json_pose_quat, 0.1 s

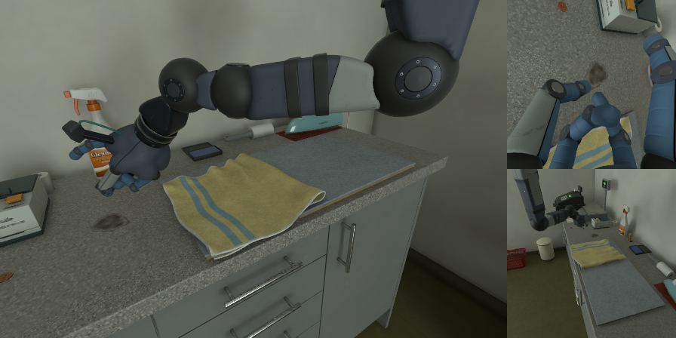R 208 400 1044, 34 63 -70, 88 -47 0, 7, tips 0 -12 147, 86 0 147, 0 12 147, 21 0 94. Base. Camera -257 232 1267, 88 -18 -43, -22 -97 -5
{"arm": {"position": [0.208, 0.400, 1.044], "rotation": [0.198, -0.789, -0.476, -0.333], "gripper": 0.007, "thumb": [0.000, -0.012, 0.147], "index": [0.086, 0.000, 0.147], "middle": [0.000, 0.012, 0.147], "ring": [0.021, 0.000, 0.094]}, "base": [0.000, 0.000, 0.000]}

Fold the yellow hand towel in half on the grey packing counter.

{"arm": {"gripper": 0.008, "ring": [0.021, 0.000, 0.095]}, "base": [0.034, 0.035, 0.000]}
